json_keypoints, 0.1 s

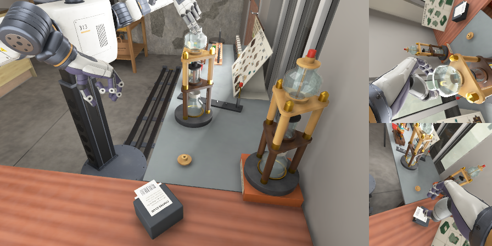R 559 -329 398, 0 0 -100, 34 94 0, 36, tips 15 23 124, 24 74 125, 6 74 125, -10 40 65, -21 39 59. L 520 202 448, 44 37 -82, -65 76 -1, 52, tips 14 -11 124, 24 -78 126, 6 -78 125, -10 -43 56, -22 -42 51. Base. Camera 1019 -638 710, -43 66 -61, 84 55 0
{"right": {"points": [558.6, -329.3, 517.6, 549.0, -355.5, 397.6, 568.1, -302.7, 397.7], "thumb": [15.3, 22.7, 124.1], "index": [23.5, 73.7, 125.1], "middle": [6.0, 73.9, 125.0], "ring": [-9.8, 39.9, 65.4], "little": [-21.4, 39.0, 58.8]}, "left": {"points": [467.6, 157.9, 546.9, 496.9, 229.3, 448.2, 543.7, 174.4, 448.7], "thumb": [14.4, -10.7, 124.2], "index": [23.7, -78.2, 125.6], "middle": [6.3, -77.5, 125.2], "ring": [-9.7, -42.6, 56.4], "little": [-21.9, -41.9, 51.3]}, "base": [0.0, 0.0, 0.000]}

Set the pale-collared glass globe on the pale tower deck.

{"right": {"points": [573.8, -294.0, 477.2, 564.0, -321.0, 357.1, 583.7, -266.5, 357.2], "thumb": [15.3, 19.8, 124.0], "index": [23.4, 74.2, 125.0], "middle": [6.0, 74.0, 125.4], "ring": [-9.8, 40.2, 66.1], "little": [-20.9, 39.5, 59.1]}, "left": {"points": [468.4, 158.5, 546.2, 492.5, 235.8, 447.4, 549.5, 168.9, 448.0], "thumb": [14.5, -4.1, 124.2], "index": [23.7, -87.8, 125.8], "middle": [6.3, -87.9, 125.2], "ring": [-9.7, -41.6, 59.4], "little": [-21.4, -40.4, 54.3]}, "base": [-0.1, -0.1, 0.000]}
